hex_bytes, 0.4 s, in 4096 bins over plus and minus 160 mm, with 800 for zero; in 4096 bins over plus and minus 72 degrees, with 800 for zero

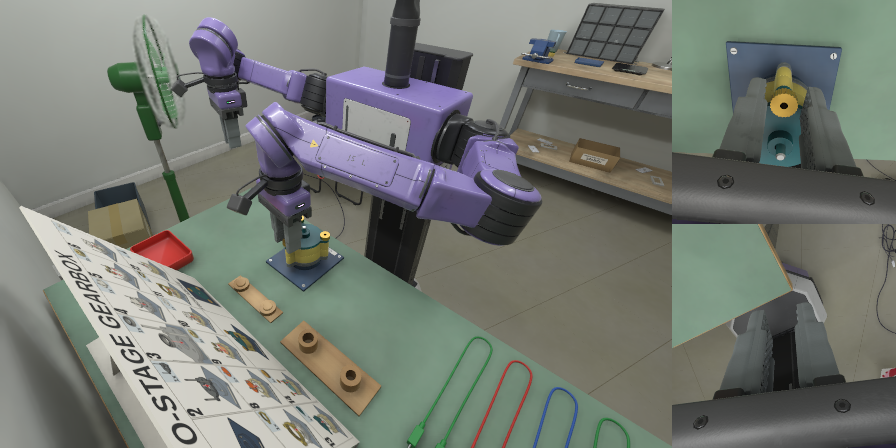R -245 349 732, 0 100 0, -53 0 85, 22. L -80 410 441, 0 100 0, -66 0 75, 29. Camera 501, 2 64 77, 100 -3 0

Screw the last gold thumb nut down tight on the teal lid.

800800800800800800C568008038038037FD2ECB1F
